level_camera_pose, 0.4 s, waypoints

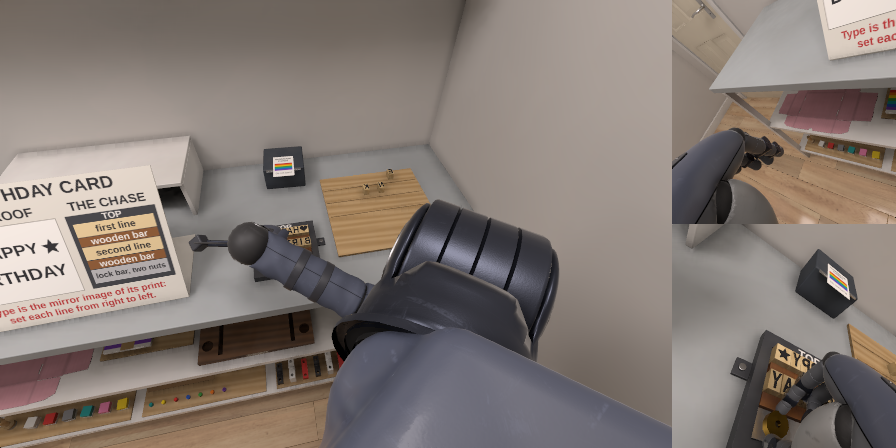R -163 620 439, -2 100 -1, 1 1 100, 10, tips 15 29 124, 16 63 125, 7 45 64, -10 42 57, -22 41 51. L -599 557 2, 0 100 0, 87 0 -49, 96, tips 15 12 123, 21 -106 124, 4 -106 125, -13 -107 122, -28 -104 102. Base. Head -60 48. Camera 656, 0 75 67, 100 0 0
R459655360498600499501501600010t500500500i500500500m500500500r500500500l500500500 L350639250500600500587500451096t500500500i500500500m500500500r500500500l500500500 B500500500 E500500

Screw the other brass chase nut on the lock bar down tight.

R459655360500600500505500600000t502503499i500497499r500500501 L350639251
